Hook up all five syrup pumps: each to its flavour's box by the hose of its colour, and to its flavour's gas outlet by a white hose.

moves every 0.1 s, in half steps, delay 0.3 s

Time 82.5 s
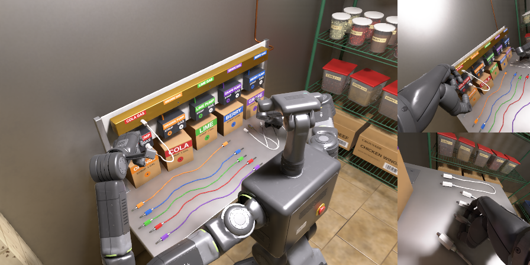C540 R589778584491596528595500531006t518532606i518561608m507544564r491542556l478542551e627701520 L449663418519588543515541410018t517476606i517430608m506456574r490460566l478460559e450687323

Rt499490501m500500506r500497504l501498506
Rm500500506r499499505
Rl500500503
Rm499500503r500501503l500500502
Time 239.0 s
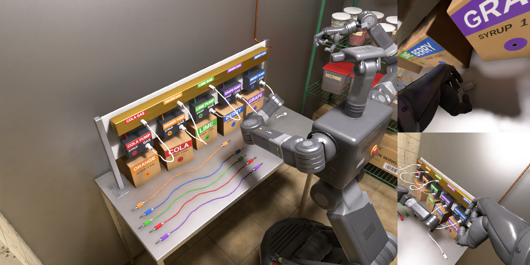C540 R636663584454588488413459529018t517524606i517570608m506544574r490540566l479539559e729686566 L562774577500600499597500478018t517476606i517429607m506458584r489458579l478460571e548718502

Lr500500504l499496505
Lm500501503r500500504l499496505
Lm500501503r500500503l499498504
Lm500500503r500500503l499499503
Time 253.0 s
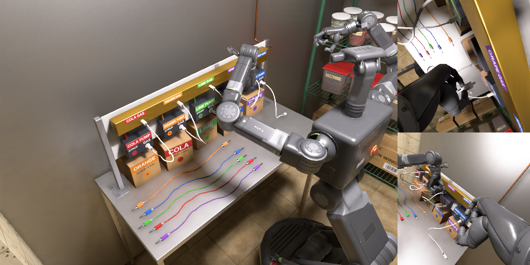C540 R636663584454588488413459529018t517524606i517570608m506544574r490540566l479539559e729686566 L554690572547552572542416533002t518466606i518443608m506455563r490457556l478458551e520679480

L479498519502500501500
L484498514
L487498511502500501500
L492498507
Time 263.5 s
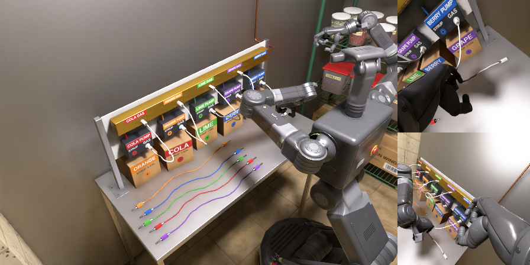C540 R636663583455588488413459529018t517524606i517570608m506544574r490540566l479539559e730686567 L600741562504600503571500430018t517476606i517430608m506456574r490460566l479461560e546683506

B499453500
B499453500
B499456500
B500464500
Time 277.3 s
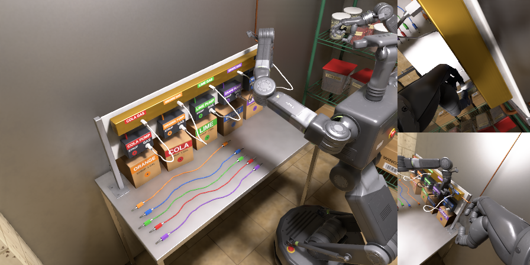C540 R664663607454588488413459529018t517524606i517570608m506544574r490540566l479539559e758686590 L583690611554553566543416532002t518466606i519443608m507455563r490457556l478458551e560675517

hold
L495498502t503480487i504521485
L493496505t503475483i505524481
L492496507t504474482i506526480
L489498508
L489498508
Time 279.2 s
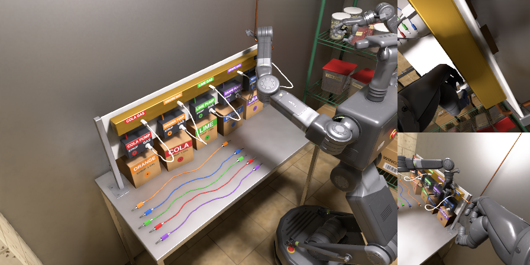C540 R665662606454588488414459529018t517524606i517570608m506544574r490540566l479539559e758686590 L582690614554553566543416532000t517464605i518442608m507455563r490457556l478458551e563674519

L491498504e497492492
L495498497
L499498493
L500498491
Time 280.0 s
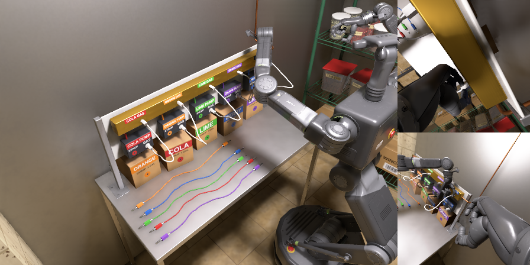C540 R664663608455588488413459529018t517524606i517570608m506544574r490540566l479539559e757687590 L582690613553553566543416532001t518464605i518442608m507455563r490457556l478458551e561674517

L499498497t499500500i500501500
Lt500501500i500499500
Lt500502500
L499496493i500499499
L498492486t500503500i499498499
L498488474t500509500i499491499m500501504r500501502l500501503
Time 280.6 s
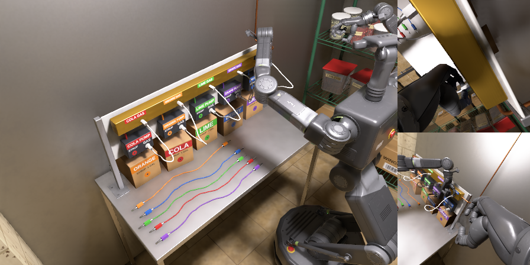C540 R664663607454588488413459529018t517524606i517570608m506544574r490540566l479539559e757687590 L582690613553553566543416532003t518466606i518440609m507455563r490457556l478458551e561674517

L500484466t499513501i499486499m500501506r500502506
L503484459t497515502i498484499m500500506l501502506
L507486456t496516510i498485508m500500506l500501503
L512488455t498514515i498485517m500500505r500500502l500500503
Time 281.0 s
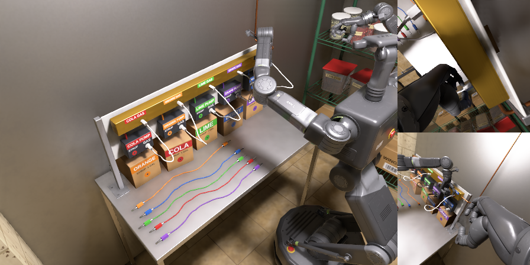C540 R664663607454588488413459529018t517524606i517570608m506544574r490540566l479539559e757687590 L582689612553553566543416532007t518468606i518438608m507455563r490457556l478458551e560674516

L516488452t501513514i499488515m500501504r500500502l500500502
L519484445t503507508r500500502
L519482438t502503503i501498502r500500502
L518482430502502501500t499501501r500500502l501500501
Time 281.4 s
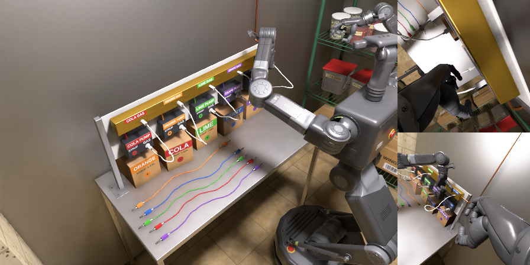C540 R664663607454588488413459529018t517524606i517570608m506544574r490540566l479539559e757687590 L583686603553553566543416532039t515490616i515415618m507456572r490459562l478460557e554674510

L517482423503504499500
L514482415506510501500
L509484408512518504500l500501501e464504434
L506490402517524506500
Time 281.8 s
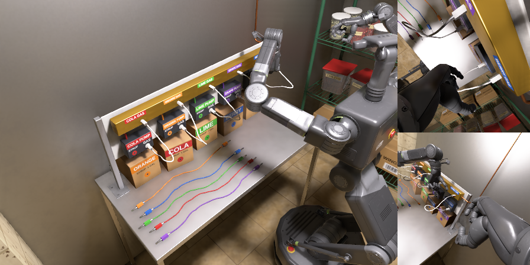C540 R664663607454588488413459529018t517524606i517570608m506544574r490540566l479539559e757687590 L586684592553553566543416532050t517497625i515408625m507457574r490459565l478460558e549674503

L501496397519528507500
L496504399520532508500
L492508406520534508500
L487516412522532509500
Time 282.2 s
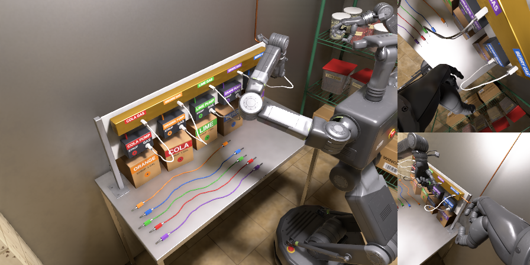C540 R664663607454588488413459529018t517524606i517570608m506544574r490540566l479539559e758686590 L590680572559548565549415519050t515498625i515408626m507457574r490460566l479461560e541676489

L483522419522532509500
L480528425520532508500
L478532430521532507500
L473538434521532507500
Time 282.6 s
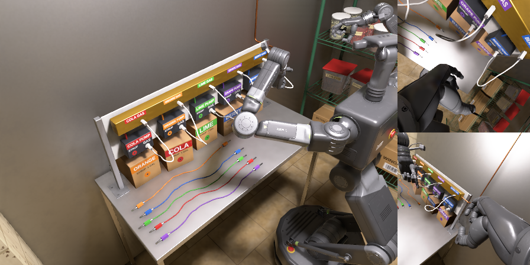C540 R664663607454588488413459529018t517524606i517570608m506544574r490540566l479539559e758687590 L589682552570543558556417494050t515498625i515408626m507457574r490460566l478461560e535685469

L470544440521532511500
L471544447516528517500
L470544453512524524500
L473544461509518531500
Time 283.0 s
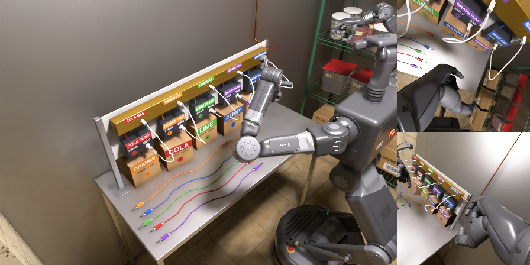C540 R664663607454588488413459529018t517524606i517570608m506544574r490540566l479539559e758687590 L585689536579539547556423469050t515498625i515408626m507457574r490460566l478461560e535696446

L474542468505514534500
L474542471503512538500
L471544474503510538500
L470546475503510538500
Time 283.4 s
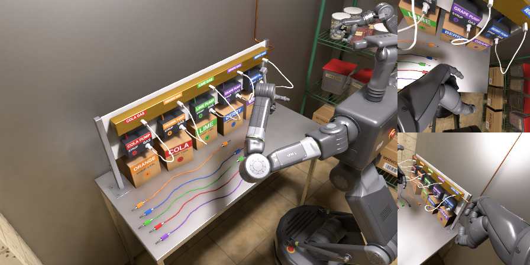C540 R664663607454588488413459529018t517524606i517570608m506544574r490540566l479539559e758687590 L579698526580548537561437451050t515498625i515408626m507457574r490460566l478461560e540698428

L469548477503512538500
L468552479504512536500
L466556483504510536500
L463558485503510538500
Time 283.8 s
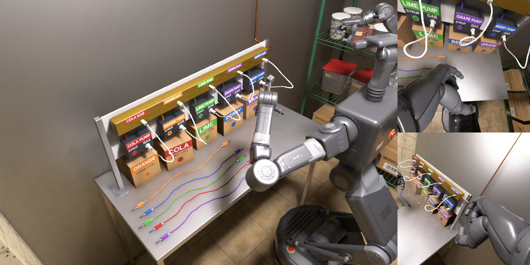C540 R664663607454588488413459529018t517524606i517570608m506544574r490540566l479539559e758687590 L573709520567567533571456445050t515498625i515408626m507457574r490460566l478461560e545696418

L461560489503510538500
L458564494503510538500
L457568496504510536500
L454570501504510536500
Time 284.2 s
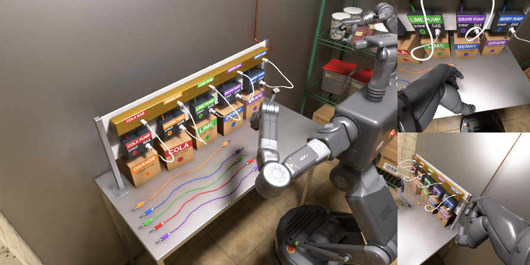C540 R664662607454588488413459529018t517524606i517570608m506544574r490540566l479539559e758687590 L565721516550582530575478437050t515498625i515408626m507457574r490460566l478461560e551691408

L451572504504510536500
L450570510503510533500
L450568515502508530500
L447566520502506526500
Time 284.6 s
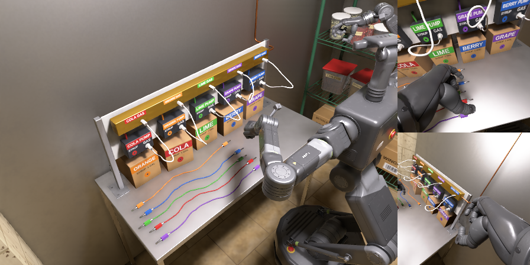C540 R664662607454588488413459529018t517524606i517570608m506544574r490540566l479539559e758687590 L556735515529591529573499431050t515498625i515408626m507457574r490460566l478461560e554688405

L448560527503504520500
L448552532
L450542535500500504500
L458530534
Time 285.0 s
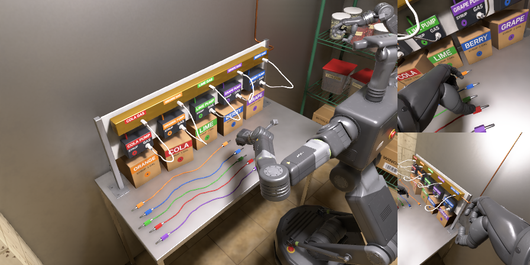C540 R664662607454588488413459529018t517524606i517570608m506544574r490540566l479539559e758687590 L545750518511595530566516427050t515498625i515408626m507457574r490460566l478461560e551692408

L469516529
L482506518
hold
hold
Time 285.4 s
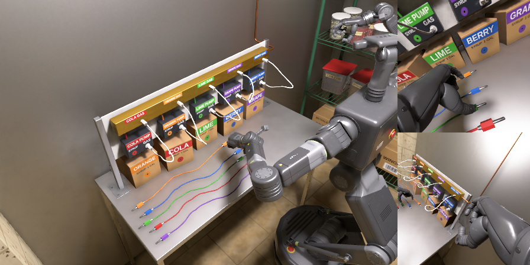C540 R664663607454588488413459529018t517524606i517570608m506544574r490540566l479539559e758687590 L535760524506595530565519426050t515498625i515408626m507457574r490460566l478461560e547702414

hold
hold
hold
L499500502
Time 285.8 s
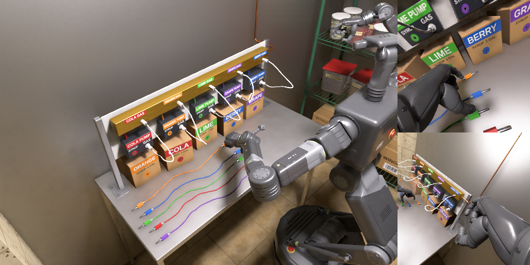C540 R664663607454588488413459529018t517524606i517570608m506544574r490540566l479539559e758687590 L533761527506595530565519426050t515498625i515408626m507457574r490460566l478461560e546704416

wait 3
L492508516
L483520529e488522528
L483534529
L486542522
L494544512
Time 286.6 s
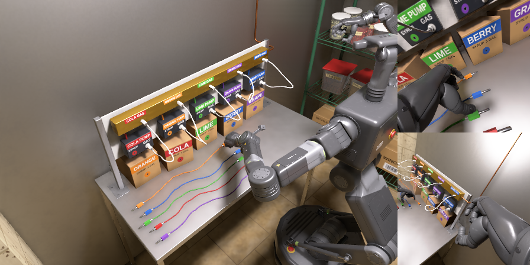C540 R664662607454588488413459529018t517524606i517570608m506544574r490540566l479539559e758687590 L532761528506595530565519426050t515498625i515408626m507457574r490460566l478461560e546705417

L497532505
L496518503
L495506506
L492500512
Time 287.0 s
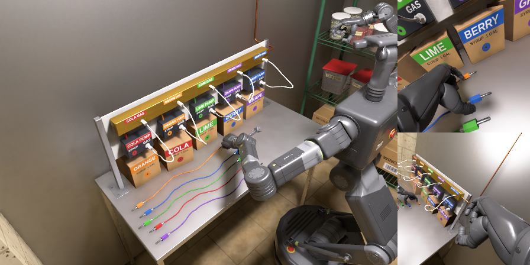C540 R664663607454588488413459529018t517524606i517570608m506544574r490540566l479539559e758686590 L530769533506595530565519426050t515498625i515408626m507457574r490460566l478461560e544711423

L487500516500502500500
L483500520
L483500520t499499500
L488500514
